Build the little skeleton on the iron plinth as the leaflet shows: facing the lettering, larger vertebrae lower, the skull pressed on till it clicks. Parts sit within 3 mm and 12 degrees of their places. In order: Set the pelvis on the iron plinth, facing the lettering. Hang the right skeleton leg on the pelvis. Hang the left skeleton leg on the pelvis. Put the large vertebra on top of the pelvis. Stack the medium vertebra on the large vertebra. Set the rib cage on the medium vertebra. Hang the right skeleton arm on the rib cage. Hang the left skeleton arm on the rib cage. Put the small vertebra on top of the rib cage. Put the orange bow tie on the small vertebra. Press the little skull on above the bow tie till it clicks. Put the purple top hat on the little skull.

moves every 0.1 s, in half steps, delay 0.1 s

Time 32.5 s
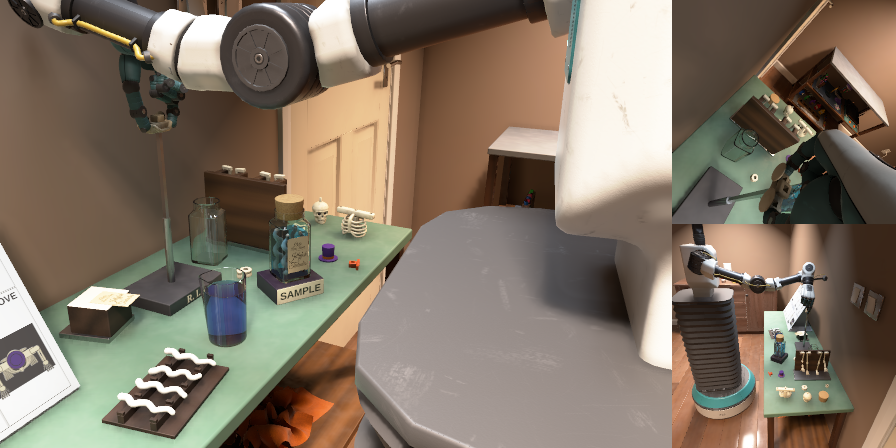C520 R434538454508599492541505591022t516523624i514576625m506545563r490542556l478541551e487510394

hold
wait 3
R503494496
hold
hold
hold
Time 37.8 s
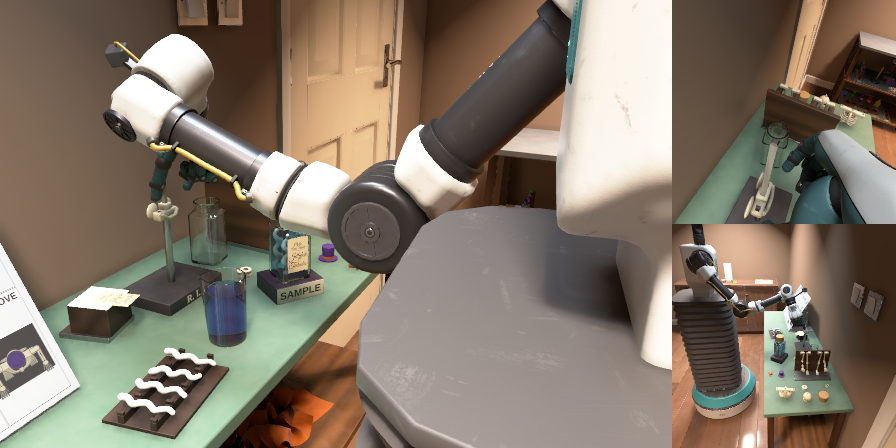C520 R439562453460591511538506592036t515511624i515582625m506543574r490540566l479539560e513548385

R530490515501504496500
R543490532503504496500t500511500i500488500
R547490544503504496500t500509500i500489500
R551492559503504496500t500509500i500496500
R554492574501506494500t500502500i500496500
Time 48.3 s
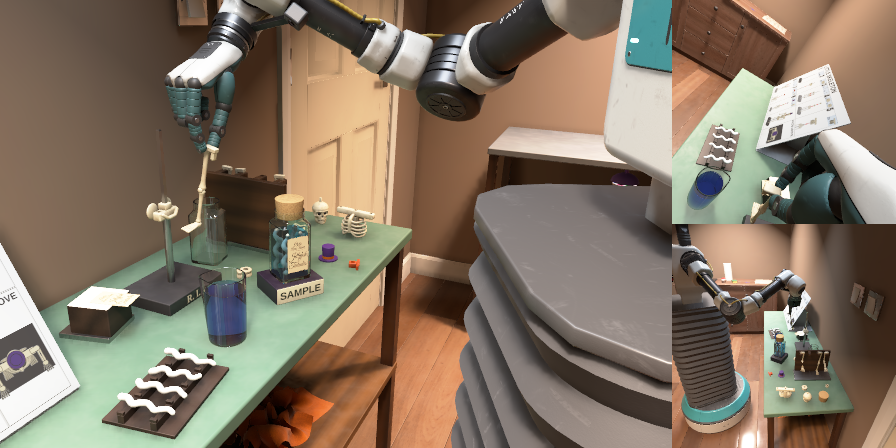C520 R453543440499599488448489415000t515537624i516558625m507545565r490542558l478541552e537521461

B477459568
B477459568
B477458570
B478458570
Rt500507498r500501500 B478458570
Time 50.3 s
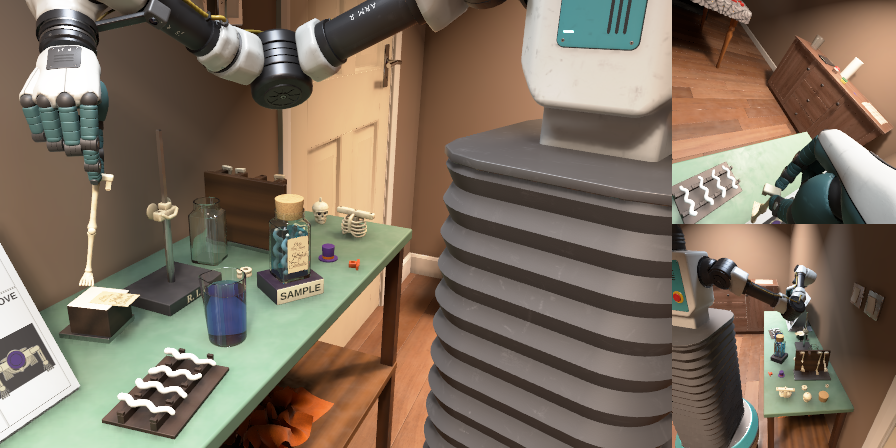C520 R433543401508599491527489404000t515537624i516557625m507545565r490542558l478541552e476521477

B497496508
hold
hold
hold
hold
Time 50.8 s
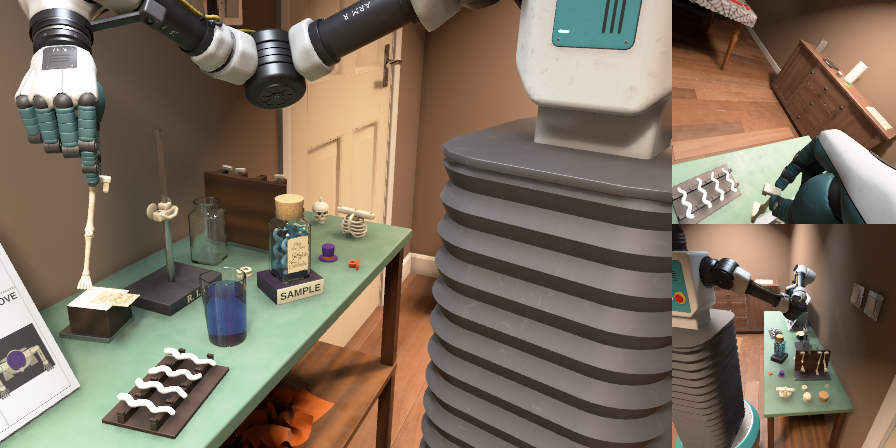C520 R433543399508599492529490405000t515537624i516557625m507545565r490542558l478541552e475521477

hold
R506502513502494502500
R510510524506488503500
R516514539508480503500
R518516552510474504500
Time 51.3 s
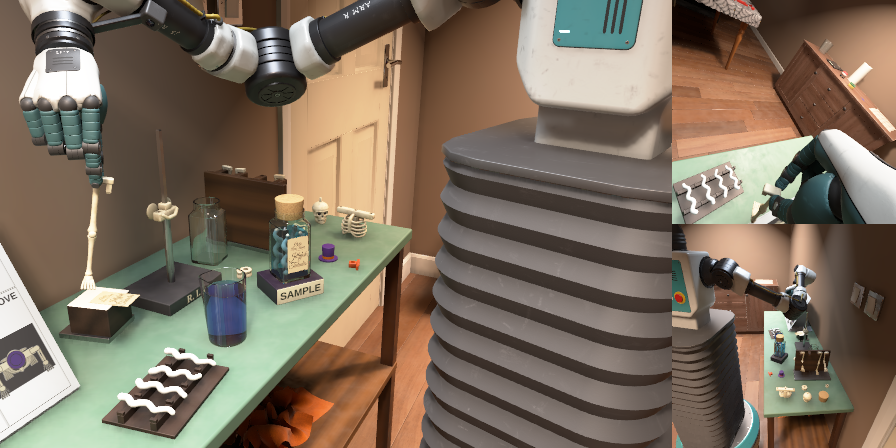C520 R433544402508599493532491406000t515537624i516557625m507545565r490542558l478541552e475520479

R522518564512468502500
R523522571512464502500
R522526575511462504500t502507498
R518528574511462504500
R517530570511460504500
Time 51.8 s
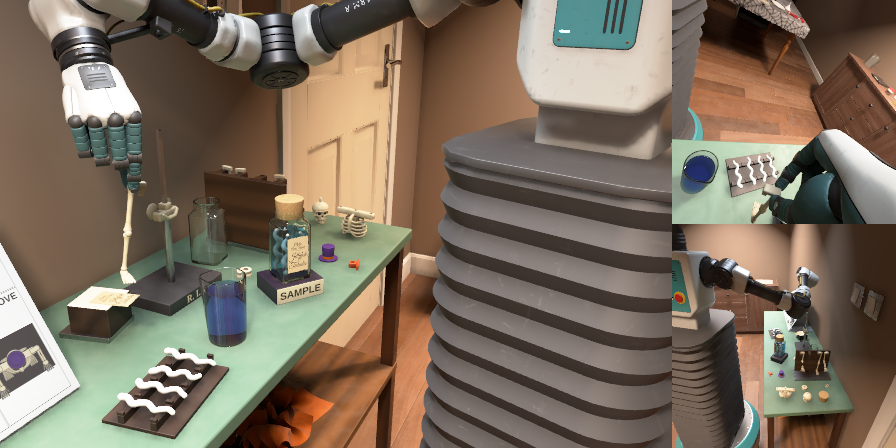C520 R438550417505600504556500417000t515537624i516557625m507545565r490542558l478541552e476514487

R514532563511462504500
R511532557511462506500
R508530550509464506500
R505528539508468503500
R505524533508474501500
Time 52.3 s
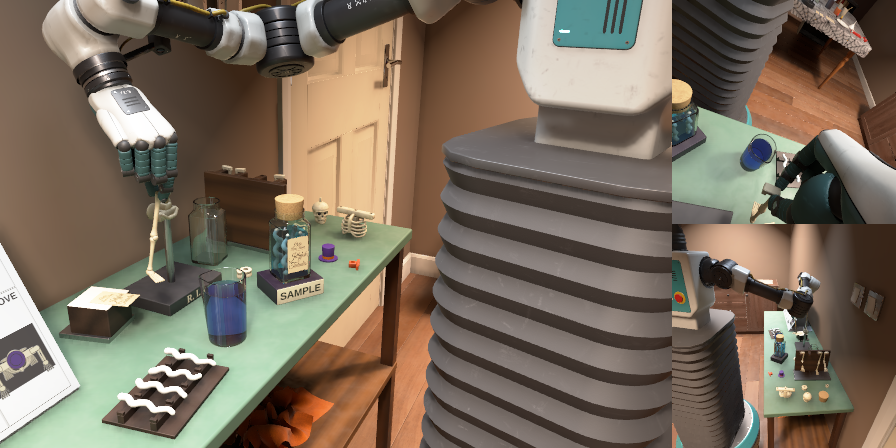C520 R440559434498599513581510442000t516537624i516557625m507545565r490542558l478541552e478512492

R502518525506480501500
R499514518506486503500
R498508510
R501500504502498500500
R502496500
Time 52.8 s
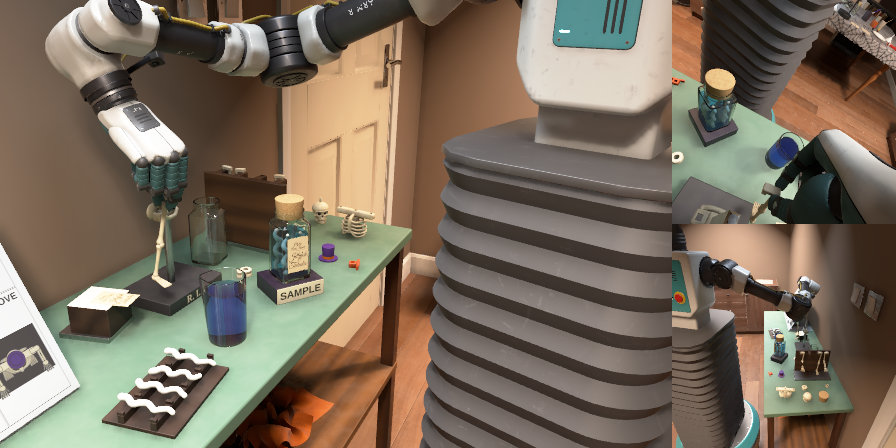C520 R439563439494598517587513453000t516537624i516557625m507545565r490542558l478541552e478515491

R502496498500500500500
hold
R497496508500498502500
R486496520501496504500
R478498533503492505500
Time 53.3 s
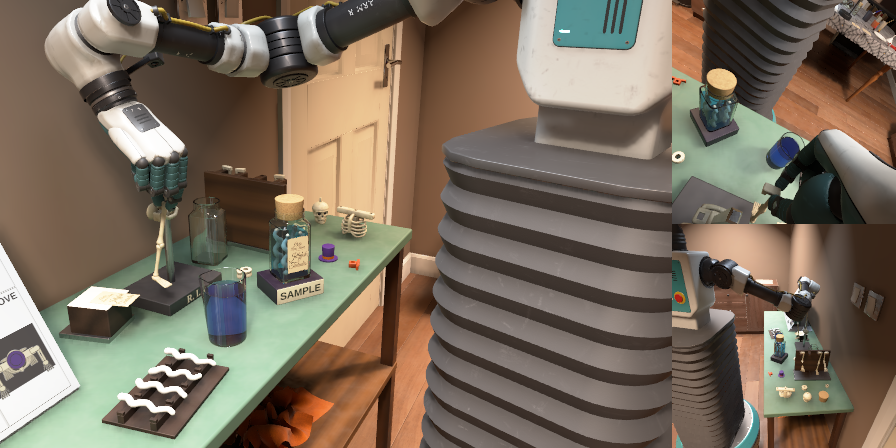C520 R439563440494598517588513454000t516537624i516557625m507545565r490542558l478541552e478514491

R473502538505490507500t500507498
R476506534503492507500
R483510528503494505500
R493508515
R499504506
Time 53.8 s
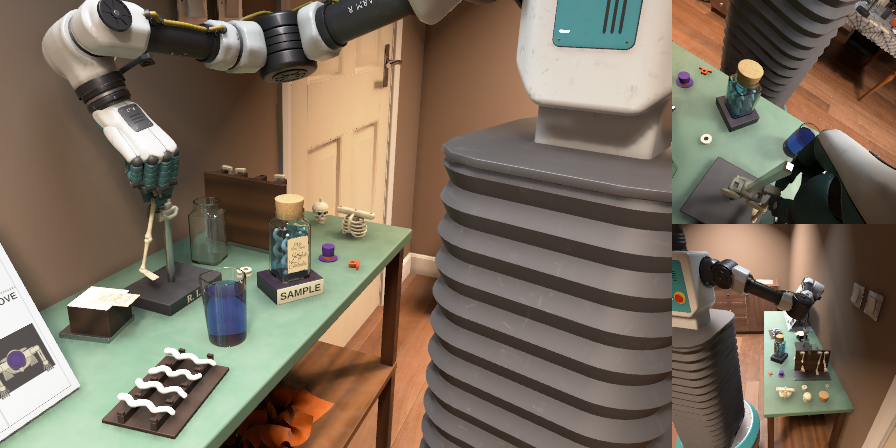C520 R433565447489598519589518459000t515537624i516557625m507545565r490542558l478541552e478513492

hold
hold
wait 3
R503496496
hold
hold
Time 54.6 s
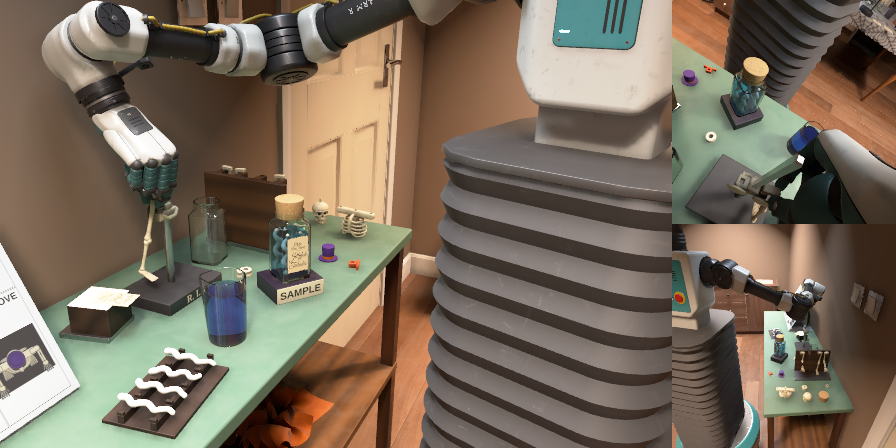C520 R432566448489598519590518460000t515537624i516557625m507545565r490542558l478541552e478515491

hold
R502498500498502500500
R502500500498506500500
hold
R504500501
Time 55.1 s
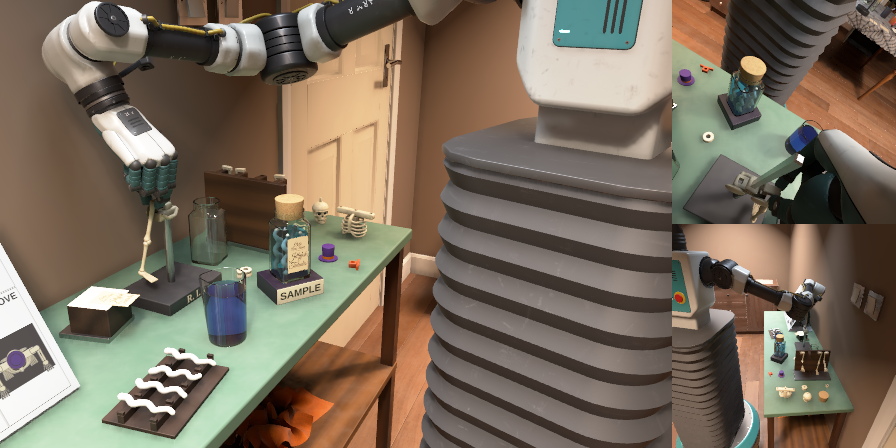C520 R432566448490598518589518457000t515537624i516557625m507545565r490542558l478541552e478514492

R504500499
R502502498
hold
R502502500
hold
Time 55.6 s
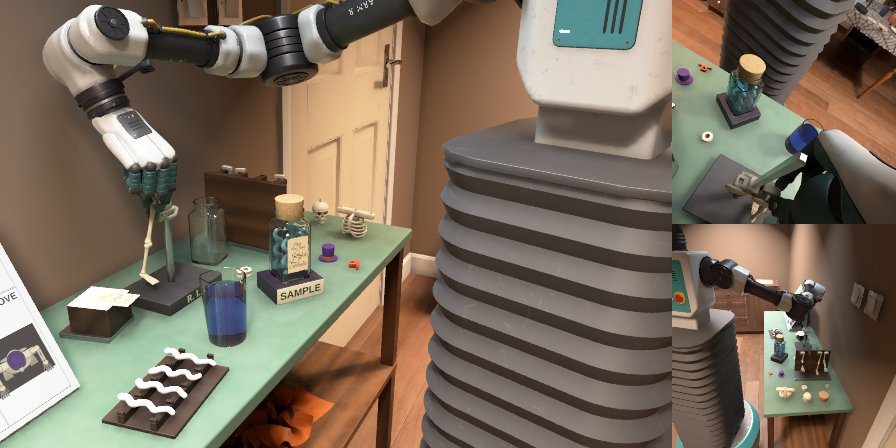C520 R432567448490598519589518457000t515537624i516557625m507545565r490542558l478541552e478515491

hold
hold
Rt500505498i501494498
Rt500502500i500498500
Rt500499500i500501500
Rt500497500i499503500
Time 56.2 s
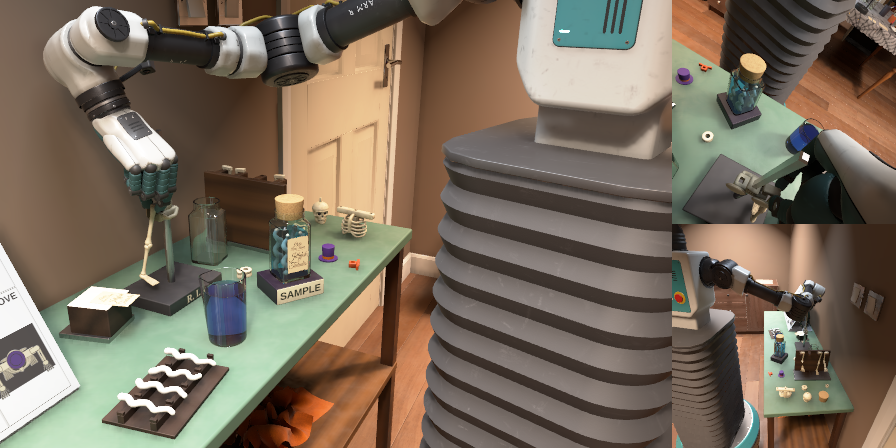C520 R432567448490598519589518457001t515536625i516558626m507545565r490542558l478541552e479515491

Rt500496500i499504500
hold
Ri500501500
Ri500501500m500498503r500500503l501498503
Rm500499504r500500504
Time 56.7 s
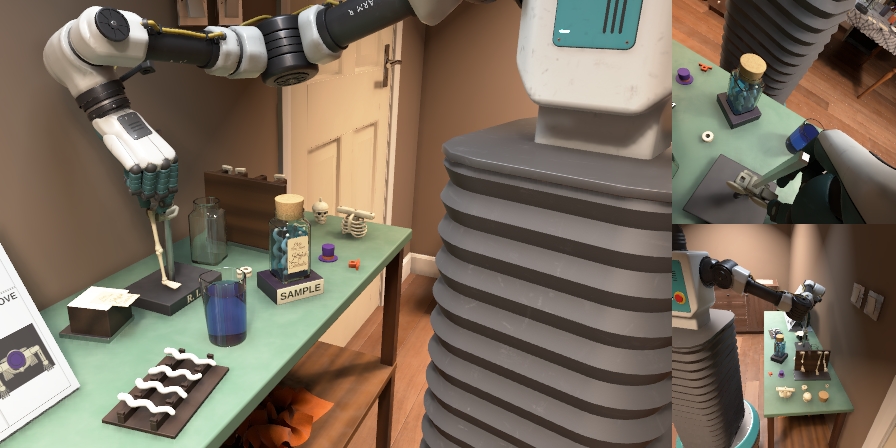C520 R432567448490598519589518457006t515532625i515561626m507545565r490542558l478541552e479515491

R505496497m500500503r500500504l501498504
R507494497m500500502l500498503
R509488495m500500502r499500502l500500502
R507478497r499500502l500500502
R505470497m499500502
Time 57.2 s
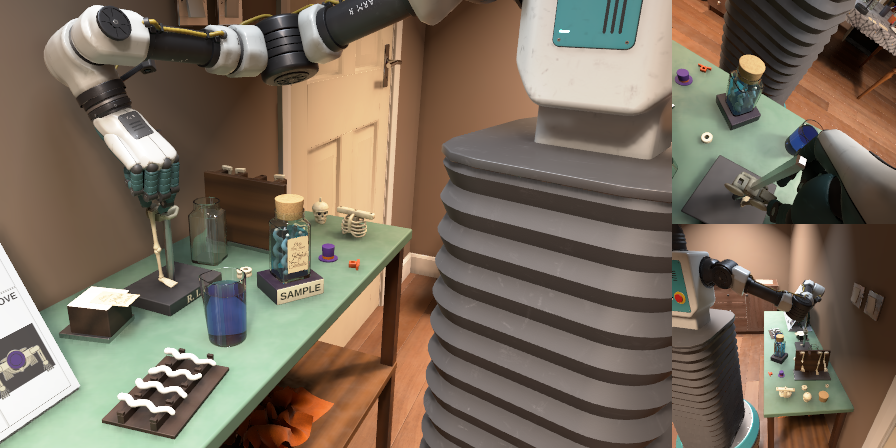C520 R433566447490598519589518457006t515532625i515563626m507544570r490542563l479539557e478513492

R503462496m499500502l500500502
R505460495m500500502r500499501
R505462495m500500502
R505474497m500500502
Rm500500502r500499501
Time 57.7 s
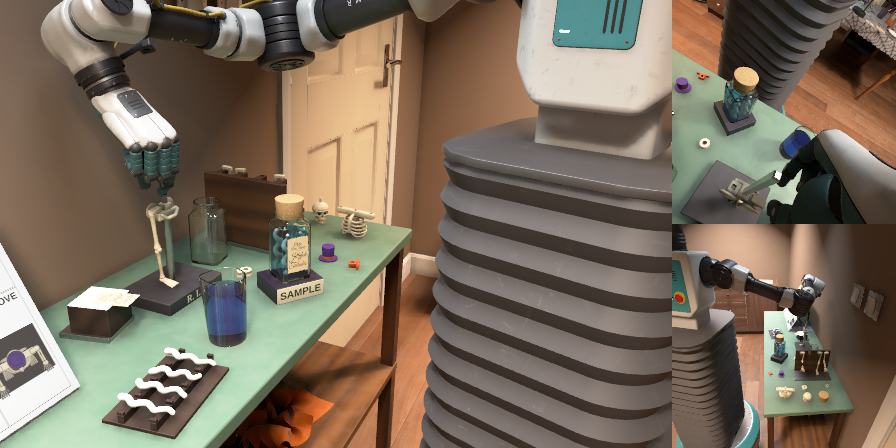C520 R434558446489598519589518457006t515532625i515563626m506543573r490541565l478539559e477508494

hold
hold
R513494492502502498500
R525492482505504497500
R539488474507508495500
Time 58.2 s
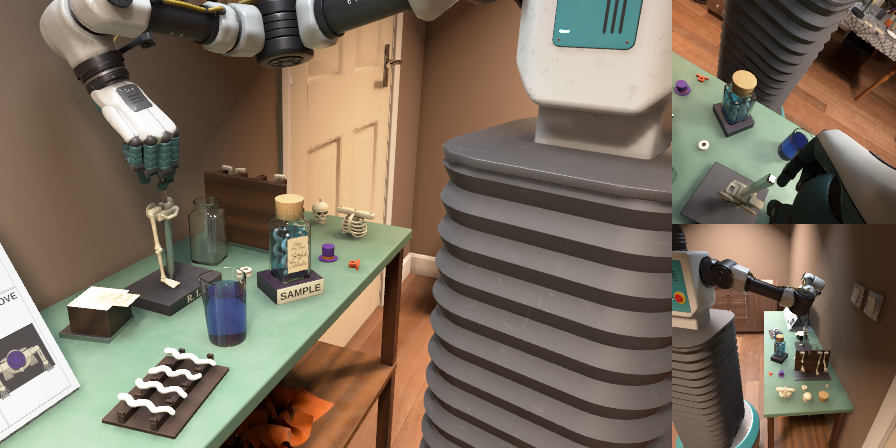C520 R434558446490598519589518457006t515532625i515563626m506543574r490541566l478539559e477508494

R545486471507510493500
R547486472507510493500
R543488473507508495500
R536490478505506497500
R529492483505504497500
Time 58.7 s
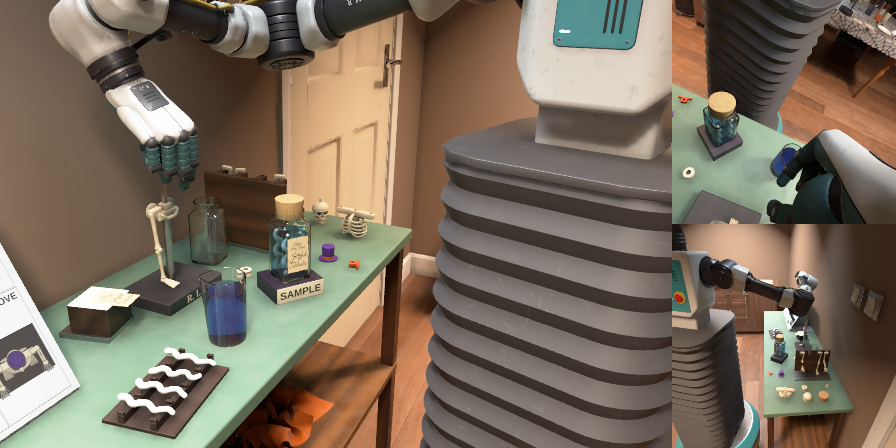C520 R445555439496597526586516452006t515532625i515563626m506543574r490541566l478539559e477509493

R520494491
hold
hold
hold
B499500499
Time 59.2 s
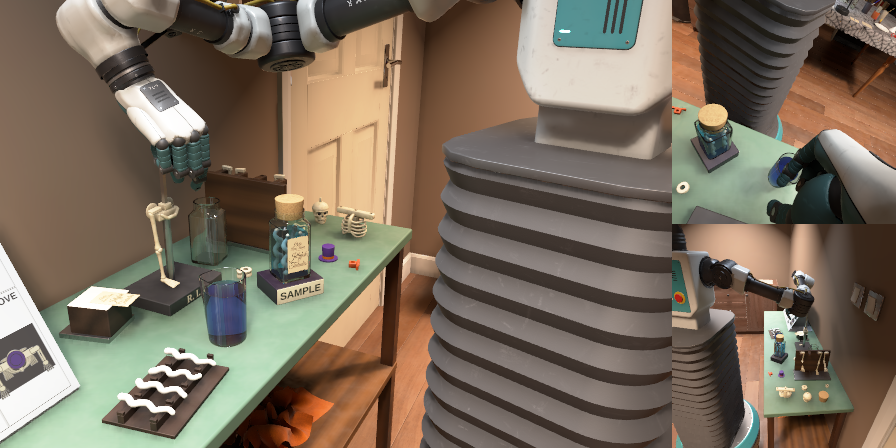C520 R448555438498596527586516451006t515532625i515563626m506543574r490541566l478539559e477509493

B494499491
R502496498 B483497477
B470495460
B459494445
B451493435
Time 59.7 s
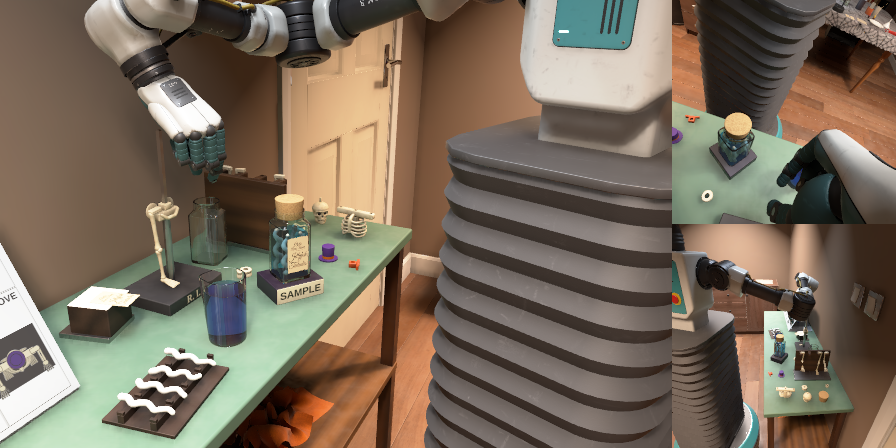C520 R453555455500596528581516444006t515532625i515563626m506543574r490541566l478539559e485509506

B447492431
B447493430
B451494434
B458494443
B467495455
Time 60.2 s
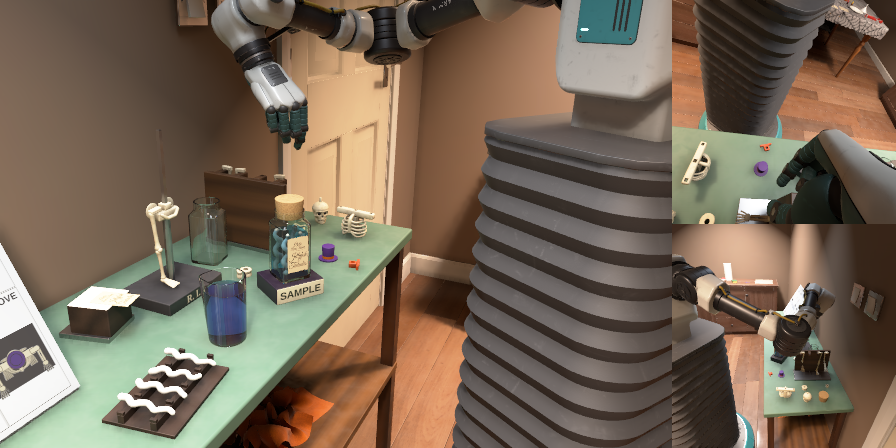C520 R482554509506596526565516426006t515532625i515563626m506543574r490541566l478539559e523510548

B479497470
B491499487
hold
hold
hold
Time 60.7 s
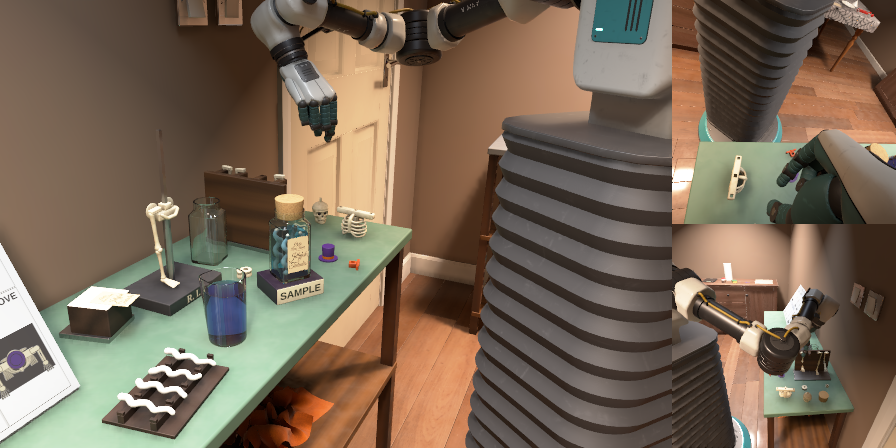C520 R491554521509596526559516421006t515532625i515563626m506543574r490541566l478539559e540511561

hold
hold
hold
hold
hold
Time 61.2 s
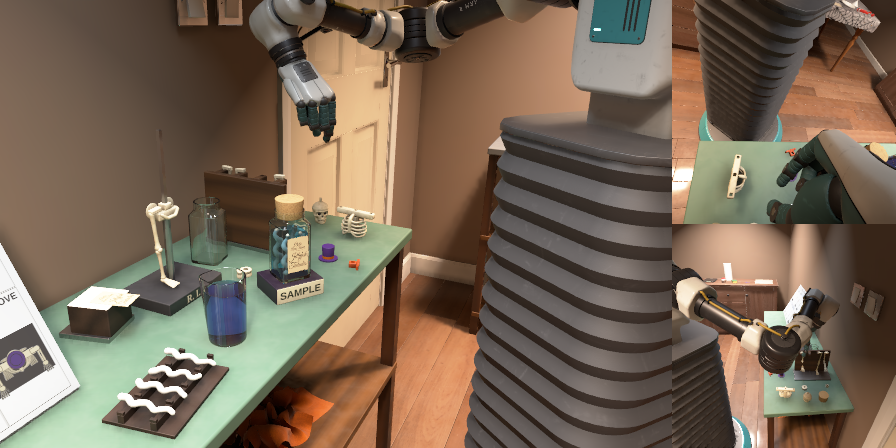C520 R491554522508596526559516421006t515532625i515563626m506543574r490541566l478539559e540510561

R496498497500506500500
R492498497500514502500
R488498498497522504500
R486496498497526504500
R484496499497532504500
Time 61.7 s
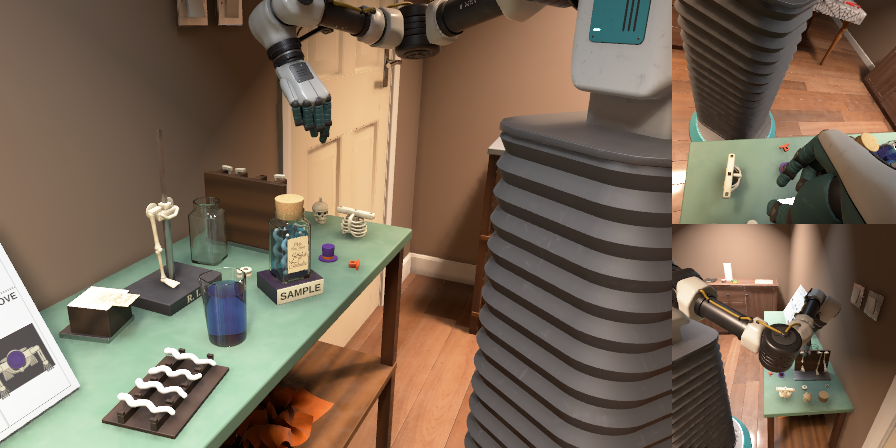C520 R489555521510597524549516414006t515532625i515563626m506543574r490541566l478539559e541507563

R482498497495536503500
R480500497495538503500
R477500492495540503500
R473502489495540503500
R471506489495540505500
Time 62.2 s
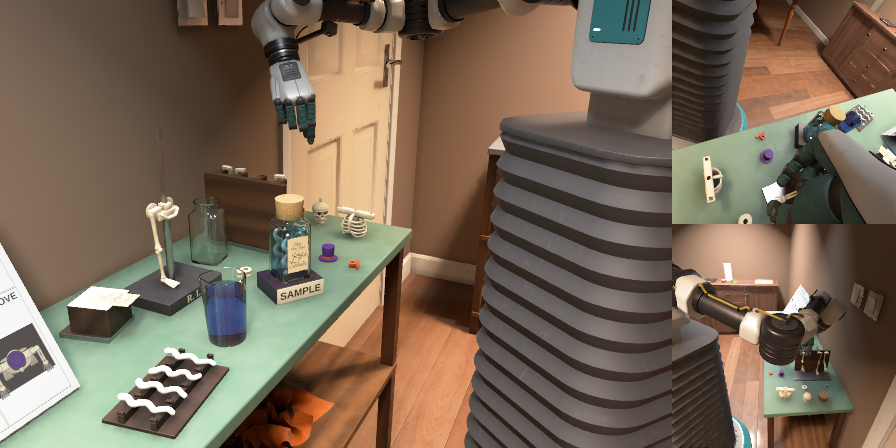C520 R485555520514597517522514403006t515532625i515563626m506543574r490541566l478539559e542499566

R469508489493540505500
R466508488493540505500
R461508489491540503500
R457510491491540503500
R453508490491540503500
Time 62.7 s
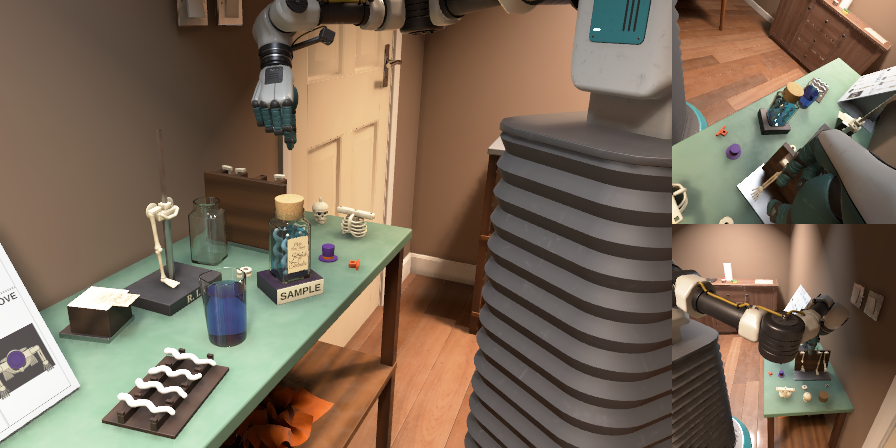C520 R476558518516599506489508401006t515532625i515563626m506543574r490541566l478539559e542497567

R451506492491538503500
R449504491489538502500
R444504493489538502500
R444500493490538500500
R447498491490536498500
